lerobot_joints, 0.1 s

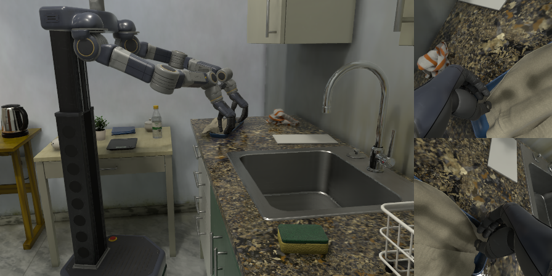R joints 0 67 -86 59 43 -75 78, 569 33 941, -19 5 -98, 95 -23 -20, 10, tips 15 34 124, 21 60 125, 4 58 125, -13 60 122, -28 61 109. L joints 38 74 -97 59 74 -51 11, 625 244 944, -19 5 -98, -95 24 20, 9, tips 15 -35 124, 21 -58 126, 4 -59 125, -13 -60 122, -28 -61 109. Torso joints 700. Base. Camera 634 -1478 1334, -9 96 -27, 100 9 -1
{"right_j1.pos": 0.2, "right_j2.pos": 67.2, "right_j3.pos": -85.5, "right_j4.pos": 58.8, "right_j5.pos": 42.6, "right_j6.pos": -75.5, "right_j7.pos": 78.1, "right_grip.pos": 11, "right_thumb_x.pos": 14.8, "right_thumb_y.pos": 34.0, "right_thumb_z.pos": 124.2, "right_index_x.pos": 20.9, "right_index_y.pos": 60.2, "right_index_z.pos": 125.1, "right_middle_x.pos": 4.1, "right_middle_y.pos": 58.3, "right_middle_z.pos": 125.1, "right_ring_x.pos": -12.7, "right_ring_y.pos": 59.6, "right_ring_z.pos": 121.7, "right_little_x.pos": -28.1, "right_little_y.pos": 60.9, "right_little_z.pos": 109.3, "left_j1.pos": 38.4, "left_j2.pos": 74.0, "left_j3.pos": -96.8, "left_j4.pos": 59.0, "left_j5.pos": 74.0, "left_j6.pos": -50.7, "left_j7.pos": 11.1, "left_grip.pos": 9, "left_thumb_x.pos": 14.9, "left_thumb_y.pos": -34.7, "left_thumb_z.pos": 124.4, "left_index_x.pos": 21.0, "left_index_y.pos": -57.9, "left_index_z.pos": 125.8, "left_middle_x.pos": 4.0, "left_middle_y.pos": -58.7, "left_middle_z.pos": 125.2, "left_ring_x.pos": -12.5, "left_ring_y.pos": -59.6, "left_ring_z.pos": 121.5, "left_little_x.pos": -27.8, "left_little_y.pos": -60.6, "left_little_z.pos": 109.5, "t1.pos": 699.8, "forward.pos": 0.0, "left.pos": 0.0, "turn_left.pos": 0.0}

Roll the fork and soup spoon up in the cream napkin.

{"right_j1.pos": 0.3, "right_j2.pos": 66.5, "right_j3.pos": -87.1, "right_j4.pos": 60.3, "right_j5.pos": 39.2, "right_j6.pos": -74.9, "right_j7.pos": 81.1, "right_grip.pos": 3, "right_thumb_x.pos": 14.8, "right_thumb_y.pos": 38.0, "right_thumb_z.pos": 124.2, "right_index_x.pos": 20.9, "right_index_y.pos": 56.2, "right_index_z.pos": 125.1, "right_middle_x.pos": 4.1, "right_middle_y.pos": 53.3, "right_middle_z.pos": 125.1, "right_ring_x.pos": -12.7, "right_ring_y.pos": 54.6, "right_ring_z.pos": 121.7, "right_little_x.pos": -27.1, "right_little_y.pos": 54.9, "right_little_z.pos": 109.3, "left_j1.pos": 40.3, "left_j2.pos": 72.9, "left_j3.pos": -97.4, "left_j4.pos": 61.4, "left_j5.pos": 71.3, "left_j6.pos": -47.4, "left_j7.pos": 12.9, "left_grip.pos": 0, "left_thumb_x.pos": 14.9, "left_thumb_y.pos": -39.7, "left_thumb_z.pos": 124.4, "left_index_x.pos": 21.0, "left_index_y.pos": -51.9, "left_index_z.pos": 125.8, "left_middle_x.pos": 4.0, "left_middle_y.pos": -53.8, "left_middle_z.pos": 125.2, "left_ring_x.pos": -12.5, "left_ring_y.pos": -54.5, "left_ring_z.pos": 121.5, "left_little_x.pos": -27.8, "left_little_y.pos": -54.6, "left_little_z.pos": 109.5, "t1.pos": 699.9, "forward.pos": 0.1, "left.pos": 0.0, "turn_left.pos": 0.0}
